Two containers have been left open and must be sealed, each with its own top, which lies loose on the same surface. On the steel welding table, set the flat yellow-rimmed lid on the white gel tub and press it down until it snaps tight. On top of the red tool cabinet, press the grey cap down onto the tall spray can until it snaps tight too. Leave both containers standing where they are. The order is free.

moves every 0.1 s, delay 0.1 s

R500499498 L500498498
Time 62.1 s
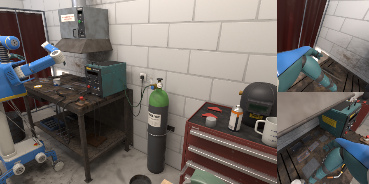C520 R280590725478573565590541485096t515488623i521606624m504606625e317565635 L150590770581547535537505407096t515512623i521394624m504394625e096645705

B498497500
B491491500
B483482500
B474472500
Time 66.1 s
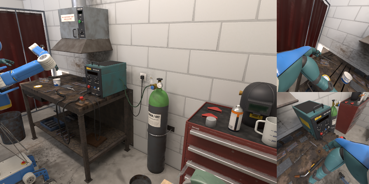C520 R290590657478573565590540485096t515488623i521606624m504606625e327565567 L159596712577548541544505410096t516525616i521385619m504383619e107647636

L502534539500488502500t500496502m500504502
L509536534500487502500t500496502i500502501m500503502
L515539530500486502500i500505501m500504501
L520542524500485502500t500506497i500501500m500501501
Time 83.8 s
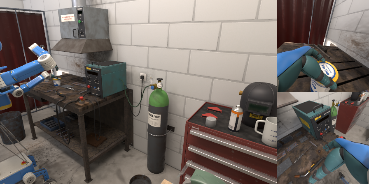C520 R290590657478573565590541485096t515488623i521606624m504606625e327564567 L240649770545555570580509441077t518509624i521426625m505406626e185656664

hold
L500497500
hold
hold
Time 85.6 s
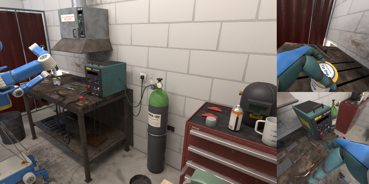C520 R290590657478573565590541485096t515488623i521606624m504606625e327564567 L240648770545555570580509441077t516508624i521426625m504406626e185656665

L500504499
L499504499
L499504499
L499506499t497487502
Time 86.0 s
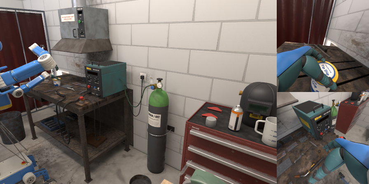C520 R290590657478573565590541485096t515488623i521606624m504606625e327564567 L240649770545555570580510441077t516508624i521426625m504406626e185657664

L500498500
L500497500
hold
hold
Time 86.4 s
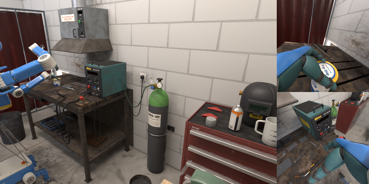C520 R290590657478573565590541485096t515488623i521606624m504606625e327565567 L240649770545555570580509441077t516509624i521426625m505406626e185657664

hold
hold
L500501499t497483503i500502500m500515499
L500504499t497480504i500504500m500517499
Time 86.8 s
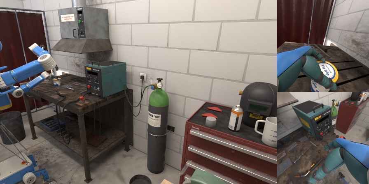C520 R290590657478573565590541485096t515488623i521606624m504606625e327564567 L240649770545555570580509441077t515509624i521426625m505406626e185657664

L500508500i500504499
L500512501t497479503i500504500m500518499
L500516502t495480503
L501520502
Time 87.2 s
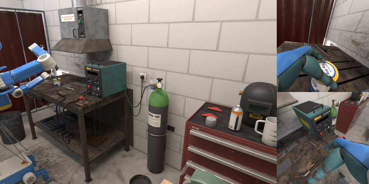C520 R290590656478573565590541485096t515488623i521606624m504606625e327564567 L240650770546554571580510441074t519508625i521430624m505405626e185657663

L501523503t493480502i500501499m499520498
L501525504t497475503m499517498
L501525504
L501522504
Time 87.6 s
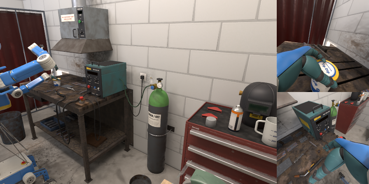C520 R290589655478572565590541485096t515488623i521606624m504606625e327565567 L240651769546552572580511441074t519506625i523429624m506404626e185658663

L499515505
L498508505
L498502504
L498498502
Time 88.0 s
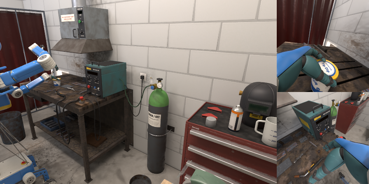C520 R290590656478573565590541485096t515488623i521606624m504606625e327565567 L240651769545554571580512441074t518504625i523427624m506403626e185658663

L498498501
L498499500
hold
hold
